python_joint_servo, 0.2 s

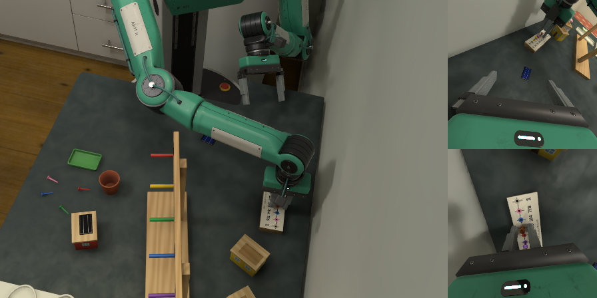R joints 71 4 -64 51 -123 94 -109, 753 -32 38, 5 -2 -100, -51 -86 -1, 23. L joints 12 13 -49 139 -19 -96 54, 454 50 90, 80 -12 -59, 3 -97 23, 110. Torso joints 549. Camera 1279 -522 1207, -51 29 -81, 37 92 10
right.servo_j([1.232, 0.065, -1.118, 0.884, -2.149, 1.639, -1.899])
right.gripper.move(0.023)
left.servo_j([0.213, 0.222, -0.859, 2.426, -0.325, -1.678, 0.938])
left.gripper.move(0.110)
torso.move(0.549)

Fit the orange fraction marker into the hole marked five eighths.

right.servo_j([1.232, 0.065, -1.118, 0.886, -2.149, 1.639, -1.898])
right.gripper.move(0.030)
